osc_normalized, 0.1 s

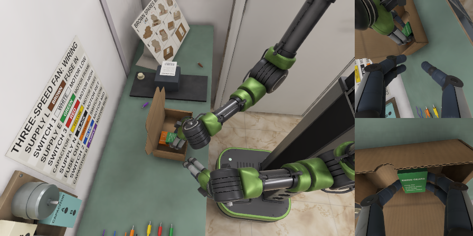R 508 46 908, 42 -3 -91, 8 100 0, 43, tips 0 -30 145, 12 30 146, -12 30 146. L 427 201 988, 55 -55 -63, -47 42 -78, 29, tips 0 24 145, 12 -23 146, -12 -23 147. Base. Camera 425 430 1706, 9 -52 -85, -99 -12 -4

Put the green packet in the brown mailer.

[0.000, 0.000, 0.000, 0.000, 0.000, 0.000, 0.24, 0.000, -0.025, 0.001, 0.000, 0.022, 0.002, 0.000, 0.022, 0.002, 0.000, 0.000, 0.000, 0.000, 0.000, 0.000, 0.53, 0.000, 0.000, 0.000, 0.000, 0.000, 0.000, 0.000, 0.000, 0.000, 0.000, 0.000, 0.000]
